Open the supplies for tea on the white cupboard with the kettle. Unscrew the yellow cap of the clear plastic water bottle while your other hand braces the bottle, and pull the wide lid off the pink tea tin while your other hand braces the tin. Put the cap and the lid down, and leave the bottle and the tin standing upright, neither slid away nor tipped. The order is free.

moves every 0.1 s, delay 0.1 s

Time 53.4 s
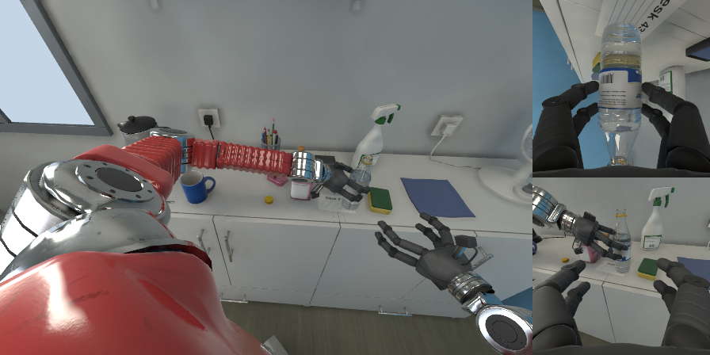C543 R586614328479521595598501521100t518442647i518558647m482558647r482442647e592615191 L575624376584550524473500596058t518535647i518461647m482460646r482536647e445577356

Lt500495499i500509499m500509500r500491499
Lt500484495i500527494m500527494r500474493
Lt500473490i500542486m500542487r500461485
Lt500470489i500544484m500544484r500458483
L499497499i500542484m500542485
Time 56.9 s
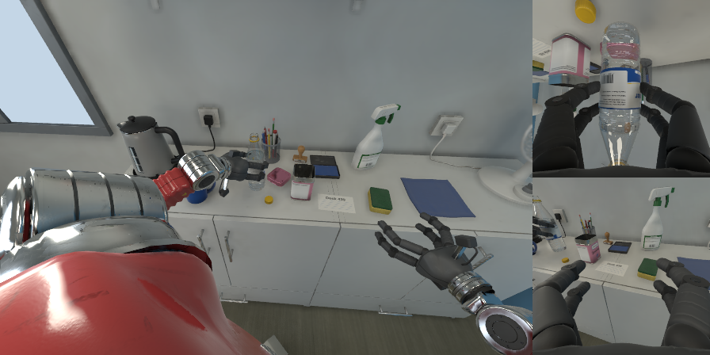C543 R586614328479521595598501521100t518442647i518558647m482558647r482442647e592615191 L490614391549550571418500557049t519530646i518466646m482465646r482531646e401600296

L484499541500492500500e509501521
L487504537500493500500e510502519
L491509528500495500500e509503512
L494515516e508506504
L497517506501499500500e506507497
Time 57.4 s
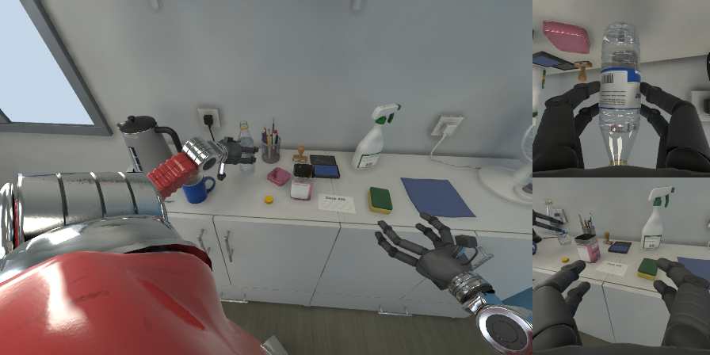C543 R586614328479521595598501521100t518442647i518558647m482558647r482442647e592615191 L482617411539550577411500545049t519530646i518466646m482465646r482531646e405601305

L499515500e504506495
L500508499e503504497
L500503499e501502499
Le500500499
hold
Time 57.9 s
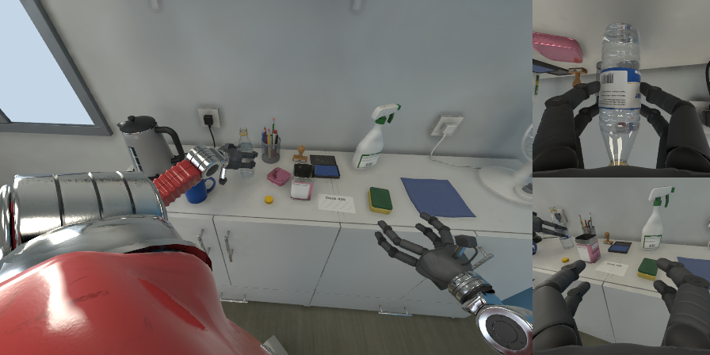C543 R586614328479521595598501521100t518442647i518558647m482558647r482442647e592615191 L481624413538550578410500544049t519530646i518466646m482465646r482531646e407603304

hold
L500498499500499500500t500482495i500528492m500528493r500473492
L500498499t500496499i500507499m500507499r500493499
Lt500501500i500500501m500500501r500500501
Li500499500m500499500r500500499
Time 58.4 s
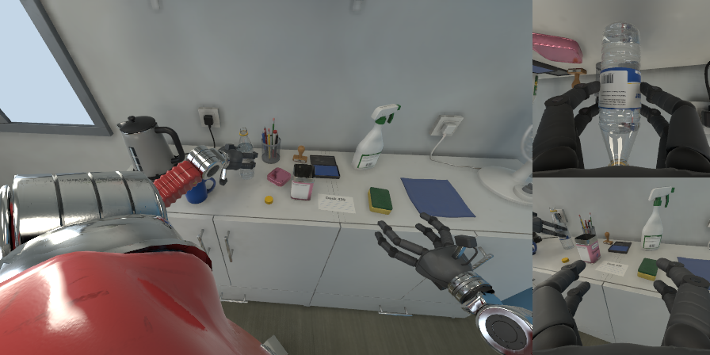C543 R586614328479521595598501521100t518442647i518558647m482558647r482442647e592615191 L481625413538550578410500544050t519531646i518465646m482464646r482532646e407604304

Lr500499500
Lt500499499i500500499m500501499r500499499
Lt500502500i500498500m500499500r500502500
Lt500508500i500494500m500495500r500507500
Lt500513501i500490500m500490500r500512500
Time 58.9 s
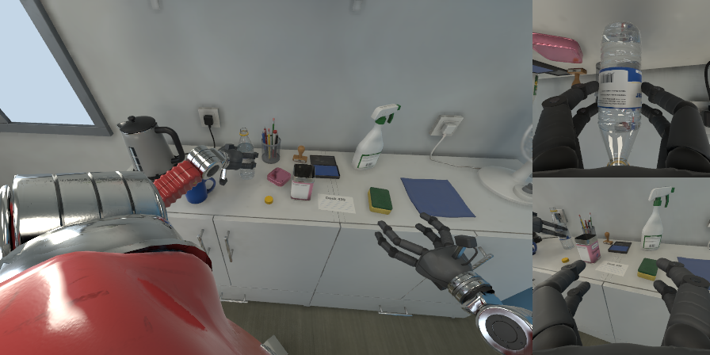C543 R586614328479521595598501521100t518442647i518558647m482558647r482442647e592615191 L481624413538550578410500544056t519534646i518462646m482461647r482535646e407604304

L499499498t500514501i500489500m500488500r500514500
L496495492t500512500i500489500m500488500r500512500
L492489484r500508500
L487482475500501500500t500504500i500496500m500497500e483491481
L484476469i500499500e479487476
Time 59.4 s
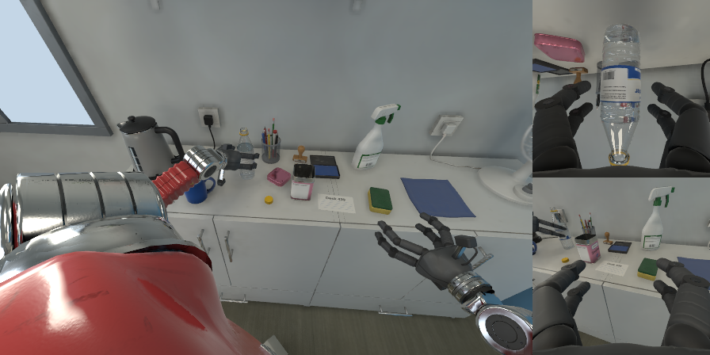C543 R586614328479521595598501521100t518442647i518558647m482558647r482442647e592615191 L479621409538550578410500544088t519552646i518447647m482446647r482552647e403602299

L483471467m500501500e479486474
L485469469e482487476
L488471474e486488481
L490475481e489489487
L493481488e493492492
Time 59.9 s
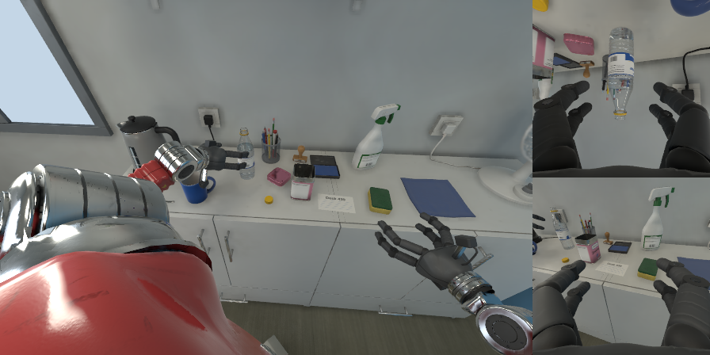C543 R586614328479521595598501521100t518442647i518558647m482558647r482442647e592615191 L472608394538550578410500544090t519553647i518447647m482447647r482553647e395596289

L496486492e496495496
L498492496e498497498
hold
L500499500
hold
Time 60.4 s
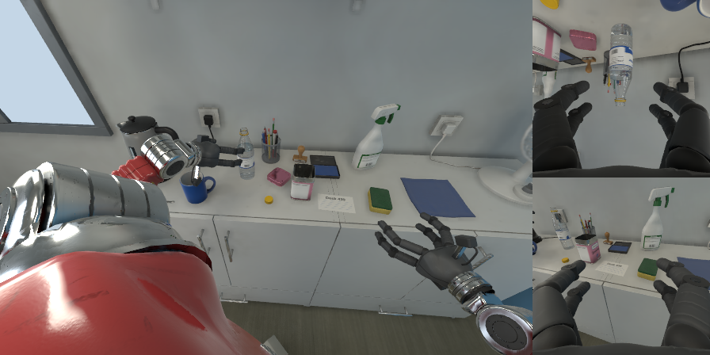C543 R586614328479521595598501521100t518442647i518558647m482558647r482442647e592615191 L469602390538550578410500544090t519553647i518447647m482447647r482553647e393594286

hold
hold
hold
hold
hold
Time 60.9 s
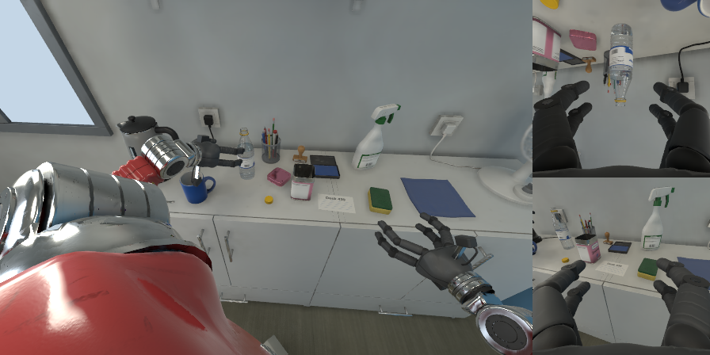C543 R586614328479521595598501521100t518442647i518558647m482558647r482442647e592615191 L470602390538550578410500544090t519553647i518447647m482447647r482553647e393594286

hold
hold
hold
hold
hold
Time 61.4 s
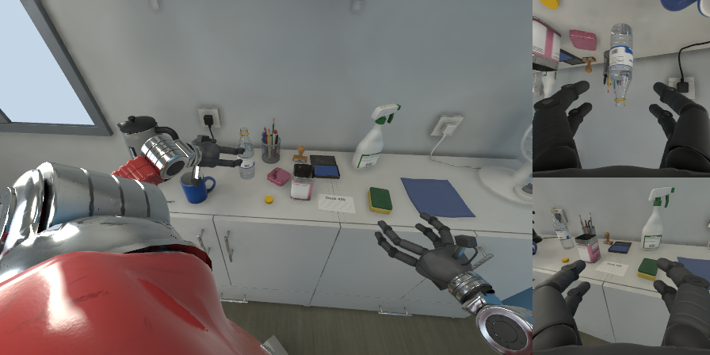C543 R586614328479521595598501521100t518442647i518558647m482558647r482442647e592615191 L470602390538550578410500544090t519553647i518447647m482447647r482553647e393594286

hold
hold
hold
hold
hold
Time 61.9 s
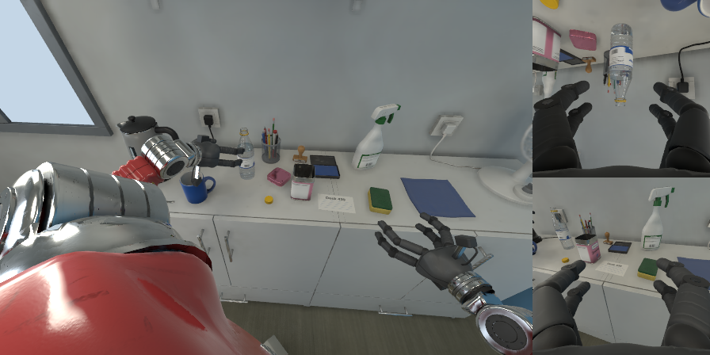C543 R586614328479521595598501521100t518442647i518558647m482558647r482442647e592615191 L470602390538550578410500544090t519553647i518447647m482447647r482553647e393594286

done
